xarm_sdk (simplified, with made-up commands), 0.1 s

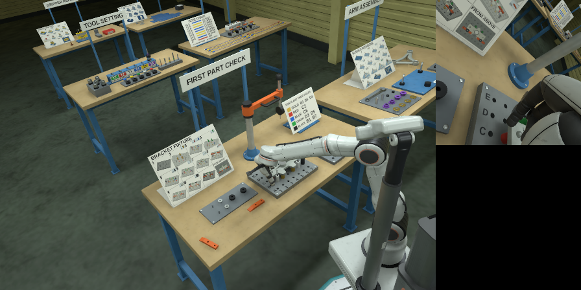R 551 319 96, 3 -25 -97, 100 4 2, 49, tips 22 18 176, 22 116 178, 9 62 106, -14 57 94, -31 56 84. Base. Camera -630 732 1211, 81 -13 -57, -25 -96 -14
arm.set_servo_cartesian([551.1, 319.3, 95.9, 178.8, 14.3, 91.8])
arm.set_gripper_position(308)
arm.move_thumb(21.5, 18.2, 176.4)
arm.move_index(21.7, 116.1, 177.9)
arm.move_middle(9.1, 61.6, 105.7)
arm.move_ring(-14.0, 56.9, 93.9)
arm.move_little(-30.5, 55.7, 84.2)
base.move(0.0, 0.0, 0.0)

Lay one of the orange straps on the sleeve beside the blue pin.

arm.set_servo_cartesian([522.8, 355.1, 69.5, 178.4, 8.4, 98.9])
arm.set_gripper_position(219)
arm.move_thumb(22.1, 28.3, 161.6)
arm.move_index(22.6, 103.7, 161.0)
arm.move_middle(9.1, 61.6, 105.8)
arm.move_ring(-14.1, 57.0, 94.2)
arm.move_little(-30.0, 55.8, 84.0)
